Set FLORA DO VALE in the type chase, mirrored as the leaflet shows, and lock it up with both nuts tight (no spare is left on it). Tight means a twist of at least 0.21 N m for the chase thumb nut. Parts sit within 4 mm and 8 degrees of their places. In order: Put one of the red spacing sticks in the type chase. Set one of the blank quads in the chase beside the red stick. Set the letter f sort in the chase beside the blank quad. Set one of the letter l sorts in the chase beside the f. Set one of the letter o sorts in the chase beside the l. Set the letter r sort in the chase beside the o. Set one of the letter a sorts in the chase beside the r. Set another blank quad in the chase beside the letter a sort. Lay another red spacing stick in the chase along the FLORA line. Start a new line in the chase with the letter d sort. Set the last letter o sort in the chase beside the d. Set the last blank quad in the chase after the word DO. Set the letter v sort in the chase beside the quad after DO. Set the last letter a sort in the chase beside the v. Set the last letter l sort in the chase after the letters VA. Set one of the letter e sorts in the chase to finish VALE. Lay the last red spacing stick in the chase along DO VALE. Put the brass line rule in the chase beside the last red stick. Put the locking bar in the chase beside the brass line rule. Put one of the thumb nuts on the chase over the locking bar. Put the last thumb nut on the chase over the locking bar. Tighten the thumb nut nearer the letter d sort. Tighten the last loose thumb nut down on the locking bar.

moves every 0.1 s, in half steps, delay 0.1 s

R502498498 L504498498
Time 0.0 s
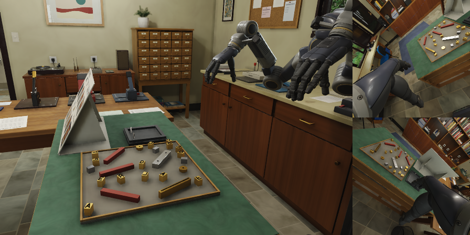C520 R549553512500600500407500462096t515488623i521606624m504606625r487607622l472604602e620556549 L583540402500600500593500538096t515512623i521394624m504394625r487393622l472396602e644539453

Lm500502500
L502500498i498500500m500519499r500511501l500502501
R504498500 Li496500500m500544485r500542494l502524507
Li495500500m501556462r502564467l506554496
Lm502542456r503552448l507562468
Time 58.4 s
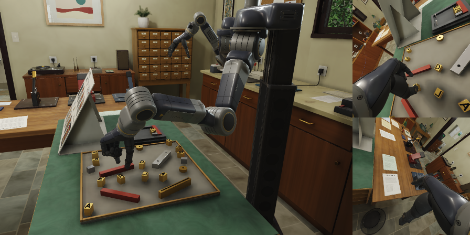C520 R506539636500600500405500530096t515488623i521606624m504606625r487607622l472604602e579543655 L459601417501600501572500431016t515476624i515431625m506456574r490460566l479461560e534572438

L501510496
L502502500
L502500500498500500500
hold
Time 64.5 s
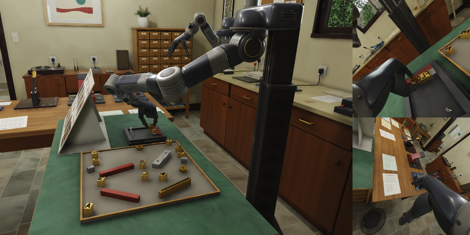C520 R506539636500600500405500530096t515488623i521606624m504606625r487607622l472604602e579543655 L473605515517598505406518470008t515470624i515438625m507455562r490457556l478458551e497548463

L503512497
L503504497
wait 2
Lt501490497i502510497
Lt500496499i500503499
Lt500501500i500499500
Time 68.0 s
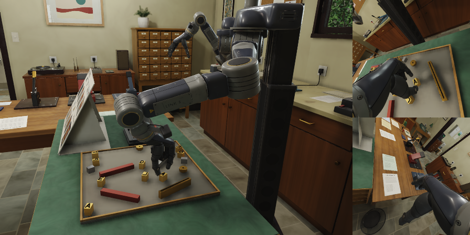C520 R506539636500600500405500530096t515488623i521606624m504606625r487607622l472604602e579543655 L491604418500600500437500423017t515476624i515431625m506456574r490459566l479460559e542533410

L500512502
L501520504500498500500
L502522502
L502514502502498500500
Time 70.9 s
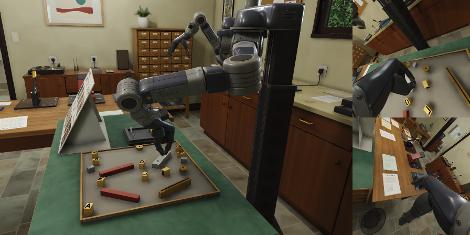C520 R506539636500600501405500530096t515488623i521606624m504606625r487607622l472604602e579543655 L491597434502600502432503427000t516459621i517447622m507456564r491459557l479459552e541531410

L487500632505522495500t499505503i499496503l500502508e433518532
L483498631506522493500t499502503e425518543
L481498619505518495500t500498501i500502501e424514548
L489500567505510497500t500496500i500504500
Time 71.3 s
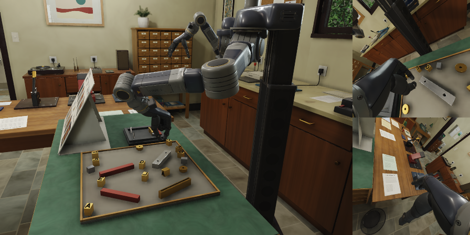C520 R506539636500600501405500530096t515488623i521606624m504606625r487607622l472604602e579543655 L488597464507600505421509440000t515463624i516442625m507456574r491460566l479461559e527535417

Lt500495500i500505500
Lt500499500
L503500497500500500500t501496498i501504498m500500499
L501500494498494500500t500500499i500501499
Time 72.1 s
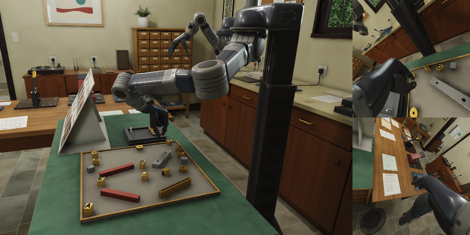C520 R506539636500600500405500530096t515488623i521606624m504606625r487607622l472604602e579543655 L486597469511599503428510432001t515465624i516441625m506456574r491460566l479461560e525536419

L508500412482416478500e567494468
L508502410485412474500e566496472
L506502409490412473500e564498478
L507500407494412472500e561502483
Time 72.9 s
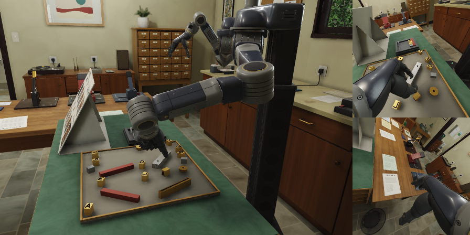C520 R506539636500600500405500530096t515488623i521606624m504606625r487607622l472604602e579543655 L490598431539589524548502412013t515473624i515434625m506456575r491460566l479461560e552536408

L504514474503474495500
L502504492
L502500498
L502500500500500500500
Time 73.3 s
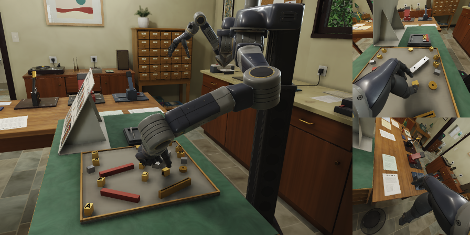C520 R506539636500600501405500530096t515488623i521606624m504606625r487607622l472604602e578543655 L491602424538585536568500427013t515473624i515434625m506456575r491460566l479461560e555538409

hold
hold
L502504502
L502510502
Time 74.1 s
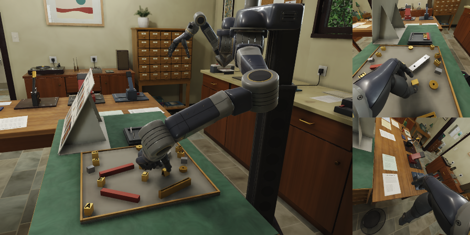C520 R506539636500600501405500530096t515488623i521606624m504606625r487607622l472604602e578543655 L491606424538585537569500428013t515473624i515434625m506456575r491460566l479461560e555541410

L502508502
hold
hold
Lt500497500i500502500
Lt500496500i500504500
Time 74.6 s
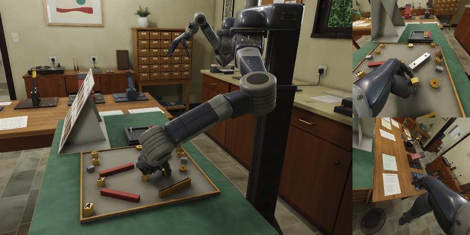C520 R506539636500600501405500530096t515488623i521606624m504606625r487607622l472604602e578543655 L491610425539584537569500428013t515473624i515434625m506456575r491460566l479461560e554543410

Lt500496500
Lt500496500i500504500
Lt500497500i500504500
Lt500496500i500504500
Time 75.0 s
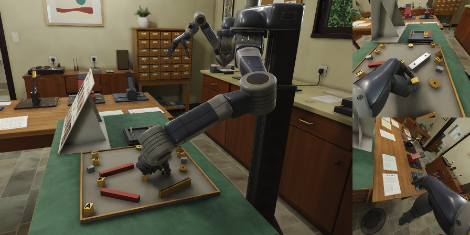C520 R506539636500600501405500530096t515488623i521606624m504606625r487607622l472604602e578543655 L491610425539584537569500428007t515469624i516438625m506456574r491460566l479461560e554543410

Lt500501500i500505500
Lt501494498i501506498m500500499r500500499
Lt502485495i503514495m500500497r500500497l501500498
Lt503476491i504520491
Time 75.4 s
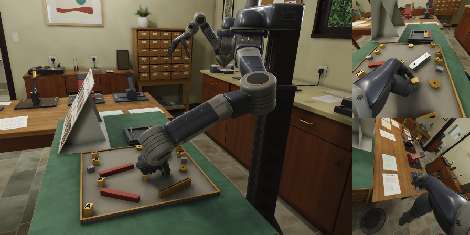C520 R506539636500600501405500530096t515488623i521606624m504606625r487607622l472604602e578543655 L491610425539584537569500428005t515469624i516441626m506456574r491460566l479461560e554543410

L502498500m500500497r500500497l501500497
L502486500i502521491m500500497r499500497l501500497
L502472502498500502500m500500497
L492458508492506510500m500500497r500500497l500500498e515470489
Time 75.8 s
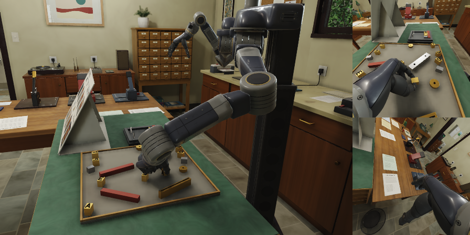C520 R506539636500600501405500530096t515488623i521606624m504606625r487607622l472604602e578543655 L491609425539584537569500428002t514466624i516441625m506456571r490460562l479461556e554542410

L478454518483514521500m500500497r500499497l500500498
L460466534469526538500
L444484547459536554500m500500497r500499497l500499498
L437494551458540566500e518504500
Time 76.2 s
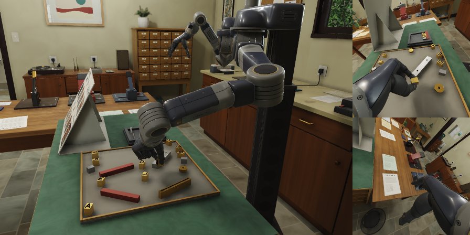C520 R506539636500600501405500530096t515488623i521606624m504606625r487607622l472604602e578543655 L487601427531592525564500423002t515466624i516442625m507456567r490459559l479461554e558536408

L435498553463542574500m500500497r500499498l500499498e521520505
L437500551468544579500e528542512
L436504547473546582500e527568525
L435510543482544582500m500499499r499499499l500499499e526592541
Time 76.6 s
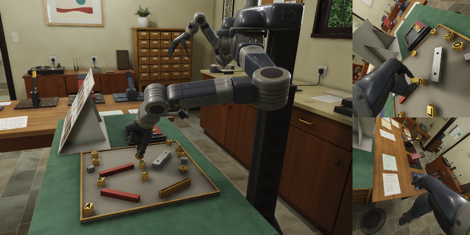C520 R506539636500600500405500530096t515488623i521606624m504606625r487607622l472604602e579543655 L471601437483598493536500407002t515466624i516441625m507456564r490459557l479460552e562540409

L438518539488542579500e516606557
L451532528494532564500e505598561
L467540519498522545500e494576554
L483528511501514525500
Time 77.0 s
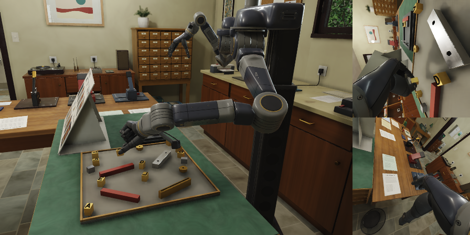C520 R506539636500600501405500530096t515488623i521606624m504606625r487607622l472604602e579543655 L453604447425566498503500400003t515466624i516441625m507455563r490458556l478459551e565561420

L497510505500506510500
hold
L502498500
hold
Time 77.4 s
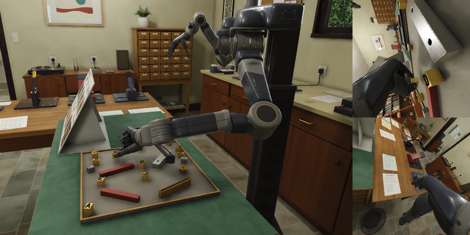C520 R506539636500600500405500530096t515488623i521606624m504606625r487607622l472604602e579543655 L450607449418557503496499400003t515466624i516441625m507455563r490458556l478459551e565567424

hold
L502504498
L502510498
L502512500
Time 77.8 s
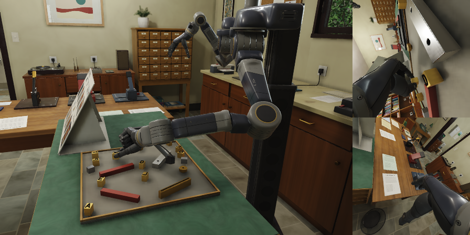C520 R506539636500600500405500530096t515488623i521606624m504606625r487607622l472604602e579543655 L450608448418558502496499400003t515466624i516441625m507455563r490458556l478459551e564567425

L502510502
L502506500
hold
hold
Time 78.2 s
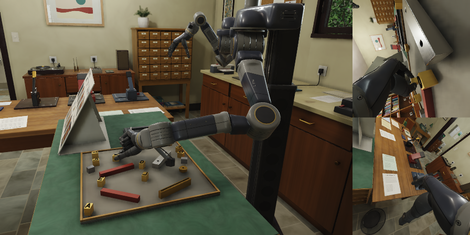C520 R506539636500600500405500530096t515488623i521606624m504606625r487607622l472604602e579543655 L450610449418557503496499400003t515466624i516441625m507455563r490458556l478459551e564568426

hold
Lt504479492r500499500l500499500
Lt503484495i502516494
Lt501494498i501505498r500499500l501500500
L502500498t499501500i500499500r500501500l500501500
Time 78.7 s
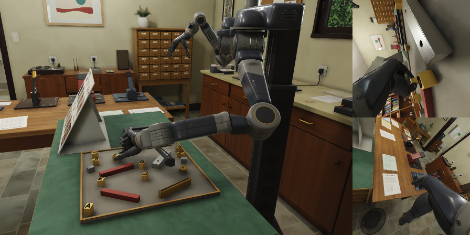C520 R506539636500600500405500530096t515488623i521606624m504606625r487607622l472604602e579543655 L450610448418557503496499400003t515467624i516441625m507455563r490457556l478458551e564568426

Lt499502500i500498500r500501500
Lt500503500i500497500
L500498500t500504500i500496500
L500494500t500507500i499492500m500502503r500501504l501501504
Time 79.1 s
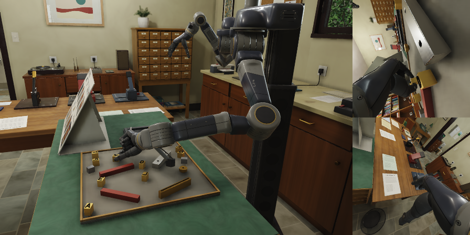C520 R506539636500600500405500530096t515488623i521606624m504606625r487607622l472604602e578543655 L450610448418558503496499400008t515470624i516438625m507455563r490458556l477459551e564568426

L502478502501494496500t500505500m500501503l501501503
L501464504500486490500m500501507r500501507l501501506
L499470504500472482500m500500506r500501505e502454462
L497484503501460476500m500500503r500501504e493434451
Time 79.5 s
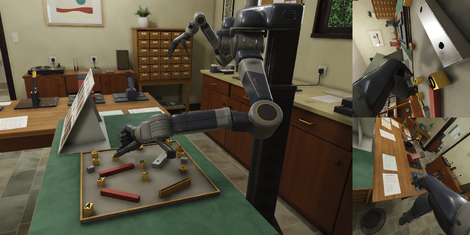C520 R506539636500600500405500530096t515488623i521606624m504606625r487607622l472604602e579543655 L450606449422562496504500400016t515475624i515431625m507456568r490459562l478460556e565566423

L497490505506454475500m499500502r500500502l500500502e480428452
L495492505510454476500t500501501m499500502r500500502e470434460
L495494505512456476500r500500502e469466483
L495494505514456476500m500500502l501500501e475512509
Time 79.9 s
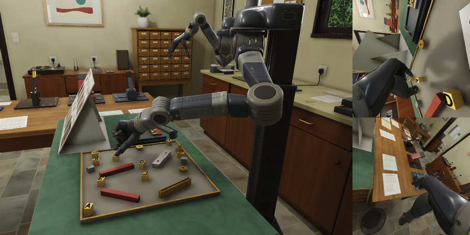C520 R506539636500600501405500530096t515488623i521606624m504606625r487607622l472604602e579543655 L450604449438575477533499406017t515475624i515430625m506457571r490460565l478460558e561551413

L495494505516448473500m500500502e479550530
L492496500524434468500m500500502
L491496496532424468500
L489496493539418472500
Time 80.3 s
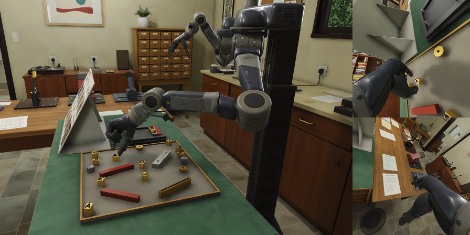C520 R506539636500600500405500530096t515488623i521606624m504606625r487607622l472604602e579543655 L449604449471591470573500431017t515476625i515430625m506457573r490460566l479461559e554557418

L492496492542420477500
L495496493542426485500
L497498493537438492500
L501498496524462495500
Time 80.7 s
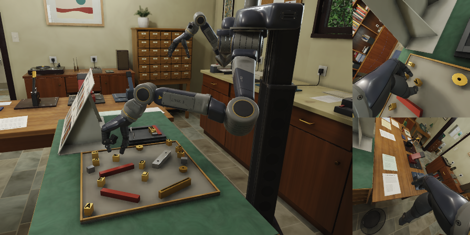C520 R506539636500600500405500530096t515488623i521606624m504606625r487607622l472604602e579543655 L448604448498600492599500483017t515476625i515430625m506457574r490460566l479461559e548564424

L502498498511482498500
hold
L500500500500498500500
hold
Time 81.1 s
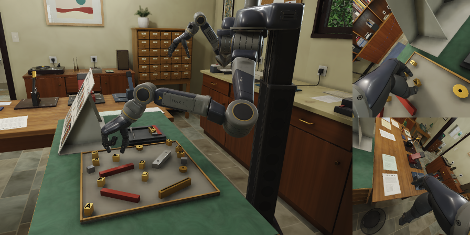C520 R506539636500600500405500530096t515488623i521606624m504606625r487607622l472604602e579543655 L448604448500600500600500496017t515476625i515430625m506457574r490460566l479461559e548566426

hold
L502504498e501498496
L504512499e504500499
L504520499500498502500e507506506
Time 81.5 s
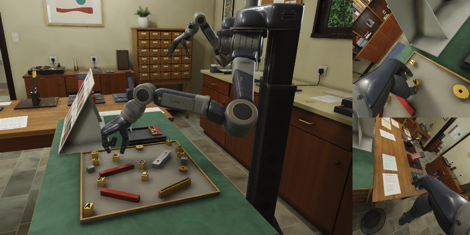C520 R506539636500600500405500530096t515488623i521606624m504606625r487607622l472604602e579543655 L448604448500600500600500496017t515476625i515430625m506457574r490460566l479461559e548566426

L502524498
L502518498
L502506498
hold
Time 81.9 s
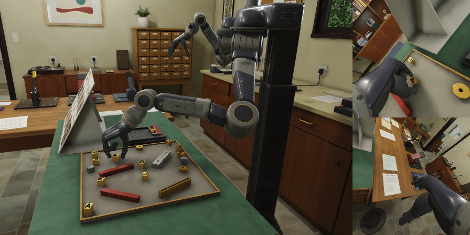C520 R506539636500600500405500530096t515488623i521606624m504606625r487607622l472604602e579543655 L448609448500600500600500497017t515476625i515430625m506457574r490460566l479461559e549568427

L502500500
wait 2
Lt500494500i500504500
Li500505500
Lt500494500i500505500
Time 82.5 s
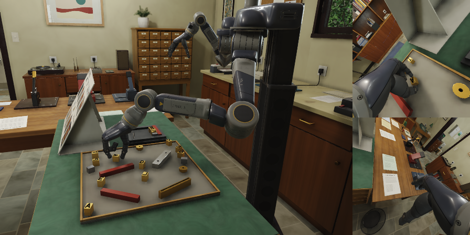C520 R506539636500600500405500530096t515488623i521606624m504606625r487607622l472604602e579543655 L448609448500600499600500497014t515473625i515432625m506457574r490460566l479461559e549568427

Lt500494500i500505500
Lt500494500i500505500
Lt500498499i500502499
Lt501493498i501506498r500500499
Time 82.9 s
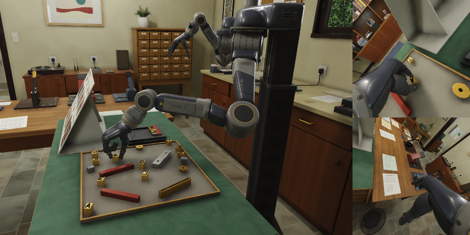C520 R506539636500600500405500530096t515488623i521606624m504606625r487607622l472604602e579543655 L448609448500600499600500497008t515469625i515435626m506457574r490460566l479461559e549568427

Lt502488496i502512496m500500497r500500497l500500498
L502496500t502484495i503515496
L502488500m500500497r500500497l501500497
L502478498m500500497r500500497
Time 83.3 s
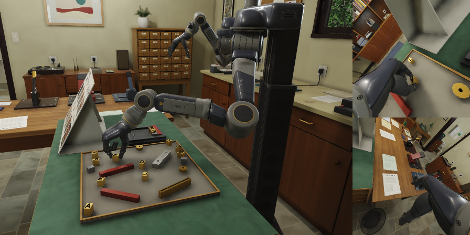C520 R506539636500600500405500530096t515488623i521606624m504606625r487607622l472604602e579543655 L448609448500600500600500497007t515468625i516436625m506457572r490460564l479460558e549568427

L502458500i501515495m500500497l501499498
L503442505m500500497r500500497l500500498
L510452529500496498500
L520470556501492494500m500500497r500499497l500500498e479496501
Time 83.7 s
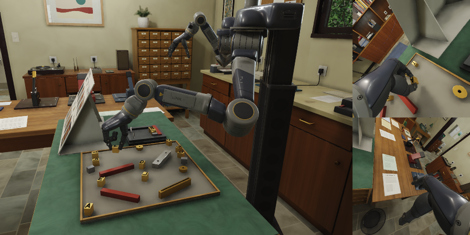C520 R506539636500600501405500530096t515488623i521606624m504606625r487607622l472604602e579543655 L448599449500600499600500498006t515468624i515436625m506456568r490460561l479460555e548565425

L529486589502488492500e473506512
L536494615500484492500m500500497r500499497l500499498e461514526
L541498626500482490500e448516538
L543498629500482490500m500499498r500499498l500499498e438514546
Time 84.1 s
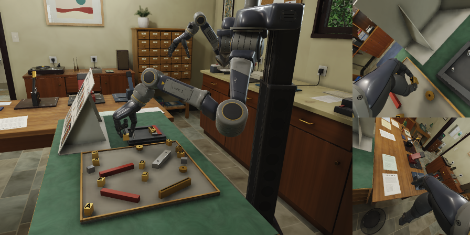C520 R506539636500600501405500530096t515488623i521606624m504606625r487607622l472604602e579543655 L455597471505600500600495508006t515468624i515436625m506456565r490459558l479459553e542567428

L543500629500482490500e430510554
L541502626501482488500e426506563
L542506624503482488500m500499499r499498499e428506574
L539512619502482490500e437506578
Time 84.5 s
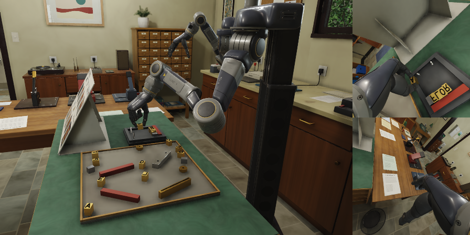C520 R506539636500600500405500530096t515488623i521606624m504606625r487607622l472604602e579543655 L465597499513599502597487522007t515468624i515436625m506455563r490458556l478459551e528569440

L533514598502486492500e454506570
L525514571503490495500e472504553
L514510538
L506502512
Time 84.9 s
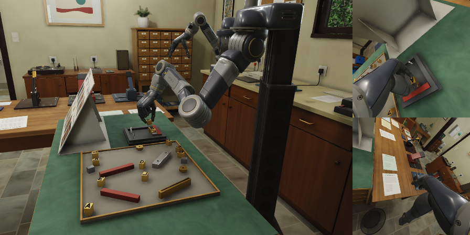C520 R506539636500600500405500530096t515488623i521606624m504606625r487607622l472604602e579543655 L471600518518598505593482530007t515468624i515436625m506455563r490457556l478459551e517570455

hold
hold
hold
hold
hold
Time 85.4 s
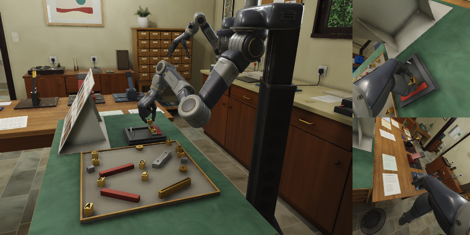C520 R506539636500600500405500530096t515488623i521606624m504606625r487607622l472604602e579543655 L471600519518598505593481531007t515468624i515436625m506455563r490457556l478459551e517571456

hold
L503500497
hold
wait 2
L500508498500498498500
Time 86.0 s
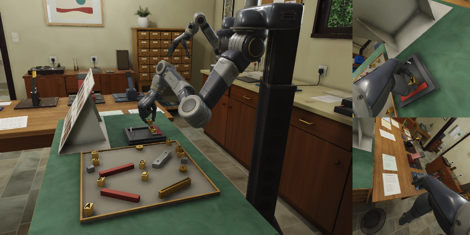C520 R506539636500600500405500530096t515488623i521606624m504606625r487607622l472604602e579543655 L471601519518598505593481531007t515468624i515436625m506455563r490457556l478459551e517571456

L500518498500496498500
L502518498500496500500
L503512497
L503506495500498500500
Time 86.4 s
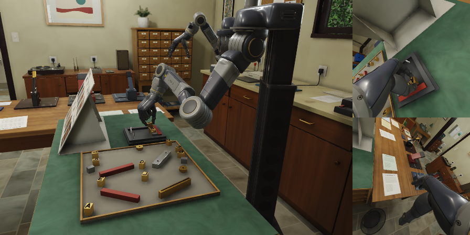C520 R506539636500600500405500530096t515488623i521606624m504606625r487607622l472604602e579543655 L471604519519598506592481533007t515468624i515436625m506455563r490457556l478459551e518572457

L503504495t500486495
L503510497
L503516497
L503512497
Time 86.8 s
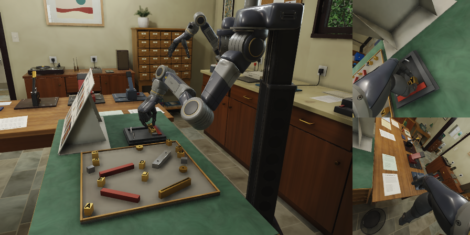C520 R506539636500600500405500530096t515488623i521606624m504606625r487607622l472604602e579543655 L471606519519598506592480533007t514468624i515437625m506455563r490457556l478459551e519573456

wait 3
Lt501493498i501507498
L503500497t499500500i500501500
Lt500501500i500498500
L503498497t500503500i500497500
Lt500503500i500496500
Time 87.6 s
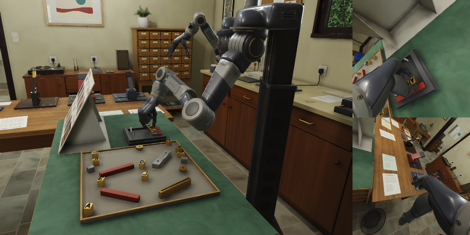C520 R506539636500600500405500530096t515488623i521606624m504606625r487607622l472604602e579543655 L472607519519598506592480533009t515470624i515436626m506455563r490457556l478459551e521573456

L502496498t500505500i500496500m500500502r500501502l500501502
L500488500m500501506r501504503l501503503
L500476500i500499500r500501505l501502505
L497460493m500500506r500501503
